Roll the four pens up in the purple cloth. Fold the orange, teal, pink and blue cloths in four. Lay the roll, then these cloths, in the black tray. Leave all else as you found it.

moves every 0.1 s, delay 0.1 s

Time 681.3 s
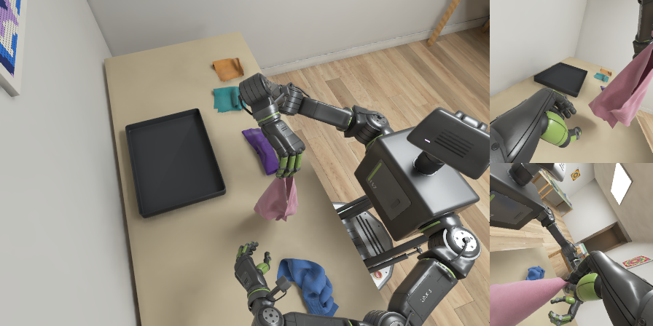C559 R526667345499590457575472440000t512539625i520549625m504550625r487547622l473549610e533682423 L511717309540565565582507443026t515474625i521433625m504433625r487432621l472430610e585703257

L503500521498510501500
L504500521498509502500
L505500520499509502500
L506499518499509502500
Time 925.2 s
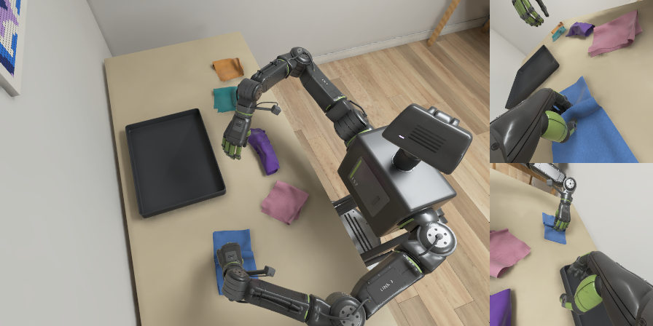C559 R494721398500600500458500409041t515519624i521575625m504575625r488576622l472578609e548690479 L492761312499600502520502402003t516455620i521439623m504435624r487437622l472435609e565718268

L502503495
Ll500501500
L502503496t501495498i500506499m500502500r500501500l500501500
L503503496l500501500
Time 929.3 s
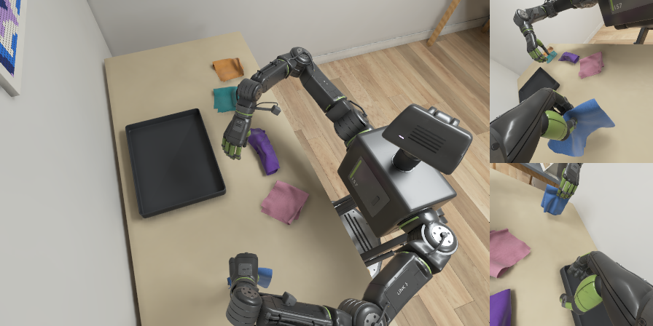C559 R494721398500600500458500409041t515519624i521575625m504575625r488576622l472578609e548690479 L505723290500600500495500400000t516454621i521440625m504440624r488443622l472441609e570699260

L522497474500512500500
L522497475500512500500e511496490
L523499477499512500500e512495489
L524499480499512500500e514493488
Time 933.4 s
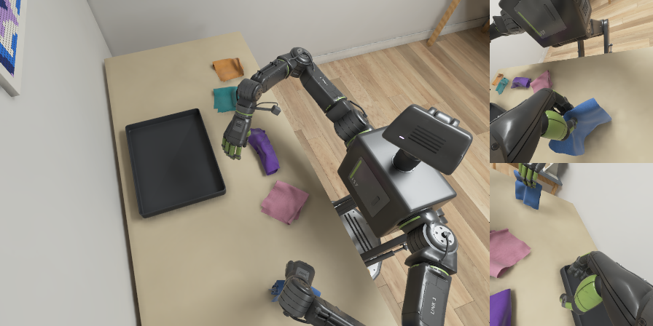C559 R494721398500600500458500409041t515519624i521575625m504575625r488576622l472578609e548690479 L541735288491598483455481413000t516454621i521440625m504441624r488443622l472441609e594696242

L511504518497500501500
L511504518497500502500
L511505518497500502500
L511507517497500502500
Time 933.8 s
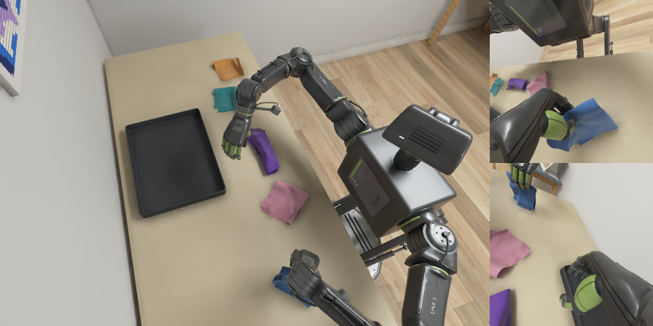C559 R494721398500600500458500409041t515519624i521575625m504575625r488576622l472578609e548690479 L545737296489597479456476414000t516454621i521440625m504441624r488443622l472441609e594696242

L511508516496500502500
L510509516496500502500
L508507513497500501500
L506505509498500501500
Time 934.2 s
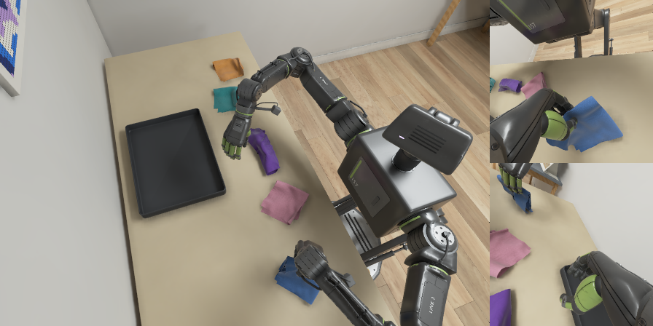C559 R494721398500600500458500409041t515519624i521575625m504575625r488576622l472578609e548690479 L549741302487595473456470415000t516454621i521440625m504441624r488443622l472441609e593696243

L504503504
hold
hold
hold
L502502503
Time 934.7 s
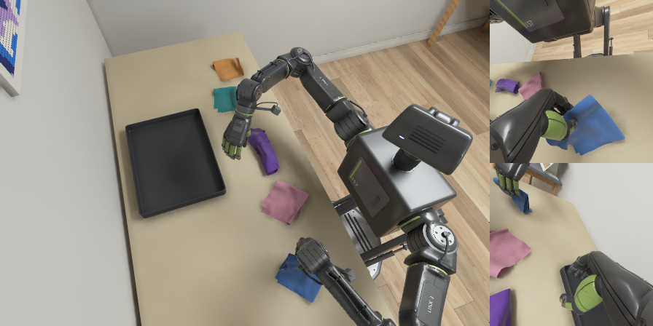C559 R494721398500600500458500409041t515519624i521575625m504575625r488576622l472578609e548690479 L550742303486595472457469416000t516454621i521440625m504441624r488443622l472441609e592696243

L504505506499500501500
L507509509497500502500e496497503
L508512512496500502500
L508512514496500502500
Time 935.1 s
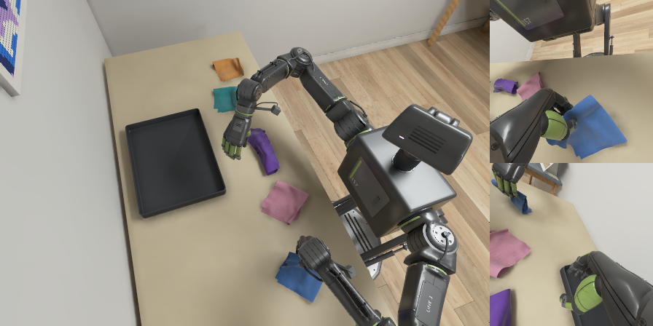C559 R494721398500600500458500409041t515519624i521575625m504575625r488576622l472578609e548690479 L551744306485594470457467416000t516454621i521440625m504441624r488443622l472441609e591696244

L509512514496500502500
L509512513496500502500
L509512513496500502500
L508512513496500502500
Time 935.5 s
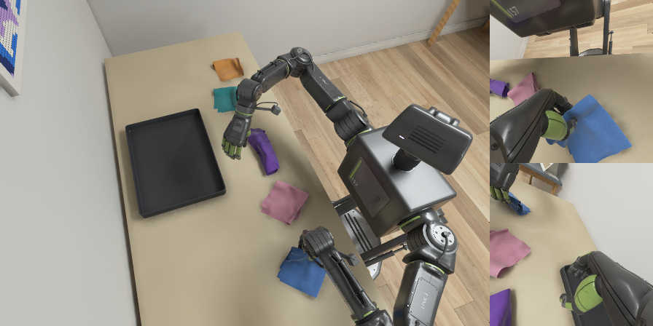C559 R494721398500600500458500409041t515519624i521575625m504575625r488576622l472578609e548690479 L555751312482591463458459419000t516454621i521440625m504441624r488443622l472441609e585696247

L508511512496500502500
L508510512496500502500
L508510512497500502500
L508508512498500502500
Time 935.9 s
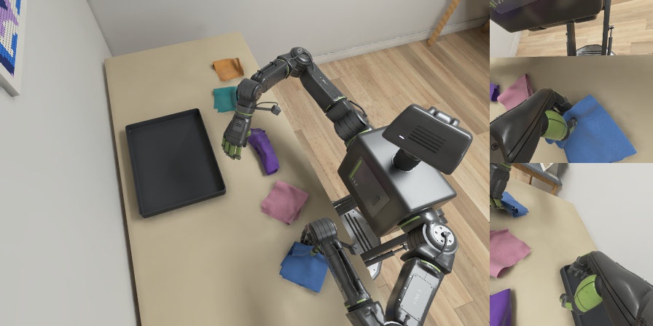C559 R494721398500600500458500409041t515519624i521575625m504575625r488576622l472578609e548690479 L557755317479588458460453421000t516454621i521440625m504441624r488443622l472441609e581697250

L507505510
L506504509499500501500
L506503508
L506501507
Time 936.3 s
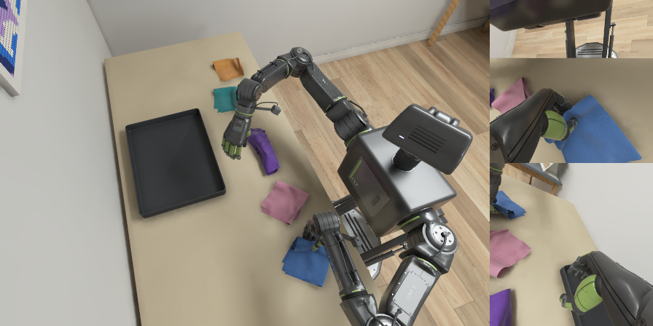C559 R494721398500600500458500409041t515519624i521575625m504575625r488576622l472578609e548690479 L560758322477587456461450423000t516454621i521440625m504441624r488443622l472441609e576697254

L504500505500500500500
L502500502
hold
hold
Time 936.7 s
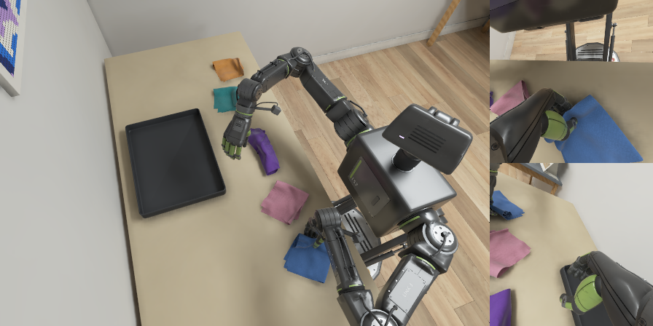C559 R494721398500600500458500409041t515519624i521575625m504575625r488576622l472578609e548690479 L561759324477587455461450423000t516454621i521440625m504441624r488443622l472441609e575697255

L501499500
hold
L501499500502500499500
L501499500504500498500
L502499501506500497500t500496498i500507498m500501500l500499500
